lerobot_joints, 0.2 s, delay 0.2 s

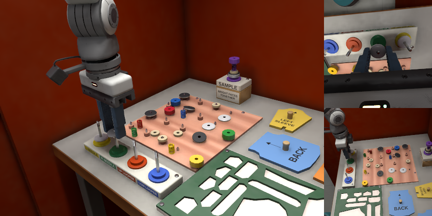R joints 0 30 126 0 24 31, 480 -2 71, 0 0 -100, 53 85 0, 31. Torso joints 526. Base. Camera 7 -243 368, 86 25 -45, 23 -97 -9
{"j1.pos": 0.4, "j2.pos": 30.3, "j3.pos": 125.6, "j4.pos": 0.5, "j5.pos": 24.0, "j6.pos": 30.9, "grip.pos": 28, "t1.pos": 525.8, "forward.pos": 0.0, "left.pos": 0.0, "turn_left.pos": 0.0}

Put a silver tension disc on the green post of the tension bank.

{"j1.pos": 0.4, "j2.pos": 31.8, "j3.pos": 125.6, "j4.pos": 0.5, "j5.pos": 22.5, "j6.pos": 30.9, "grip.pos": 21, "t1.pos": 525.8, "forward.pos": 0.0, "left.pos": 0.0, "turn_left.pos": 0.0}
